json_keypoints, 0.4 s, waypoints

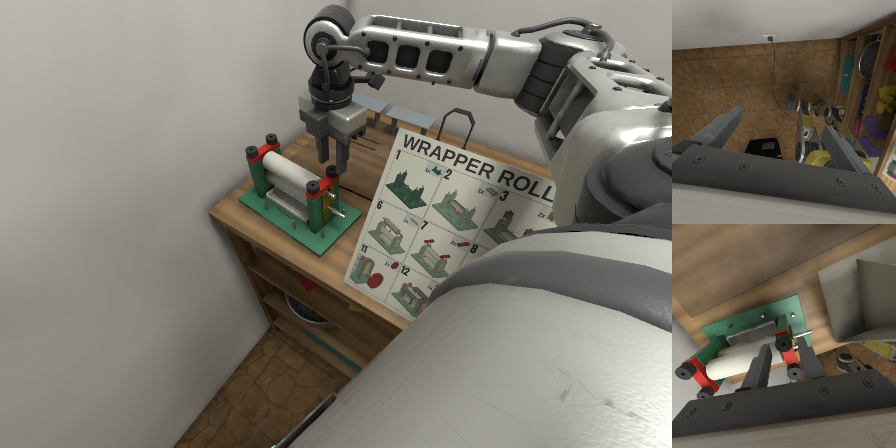R 441 -327 986, 0 0 -100, -99 -11 0, 36. L 263 308 1148, 0 0 -100, 0 -100 0, 110. Base. Head -40 51. Camera 98 -49 1343, 48 -40 -78, -64 -77 0
{"right": {"points": [441.3, -327.5, 1106.3, 468.7, -324.3, 986.2, 413.3, -330.3, 986.4]}, "left": {"points": [262.6, 307.8, 1268.4, 262.7, 242.8, 1148.4, 262.6, 372.8, 1148.4]}, "base": [0.0, 0.0, 0.000], "head": [-0.698, 0.889]}

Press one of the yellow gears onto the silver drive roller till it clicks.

{"right": {"points": [441.2, -327.2, 1111.7, 468.5, -323.9, 991.7, 413.1, -330.0, 991.8]}, "left": {"points": [262.6, 307.8, 1268.1, 262.6, 242.8, 1148.1, 262.6, 372.8, 1148.1]}}
